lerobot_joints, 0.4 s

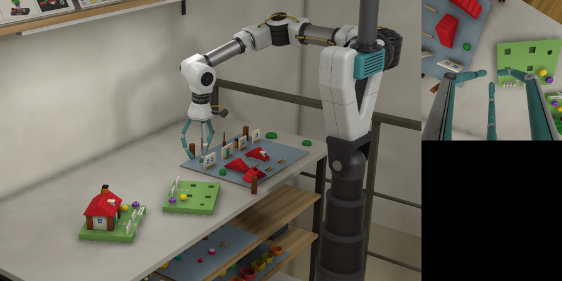R joints 94 3 -109 77 -86 72 164, 496 139 105, 5 -1 -100, 0 100 -1, 29, tips 0 -21 199, 18 11 200, -19 11 200. Torso joints 406. Base. Camera -922 1677 1001, 62 -69 -37, -75 -66 0
{"j1.pos": 93.8, "j2.pos": 3.0, "j3.pos": -109.0, "j4.pos": 77.5, "j5.pos": -86.0, "j6.pos": 72.0, "j7.pos": 164.0, "grip.pos": 17, "thumb_x.pos": 0.0, "thumb_y.pos": -20.6, "thumb_z.pos": 199.2, "index_x.pos": 18.4, "index_y.pos": 10.6, "index_z.pos": 199.9, "middle_x.pos": -18.6, "middle_y.pos": 10.8, "middle_z.pos": 199.7, "t1.pos": 406.4, "forward.pos": 0.0, "left.pos": 0.0, "turn_left.pos": 0.0}

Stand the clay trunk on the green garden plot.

{"j1.pos": 94.2, "j2.pos": 17.0, "j3.pos": -109.3, "j4.pos": 78.9, "j5.pos": -84.8, "j6.pos": 72.6, "j7.pos": 150.9, "grip.pos": 17, "thumb_x.pos": 0.0, "thumb_y.pos": -20.7, "thumb_z.pos": 199.2, "index_x.pos": 18.4, "index_y.pos": 10.7, "index_z.pos": 199.8, "middle_x.pos": -18.7, "middle_y.pos": 10.8, "middle_z.pos": 199.6, "t1.pos": 406.4, "forward.pos": 0.0, "left.pos": 0.0, "turn_left.pos": 0.0}
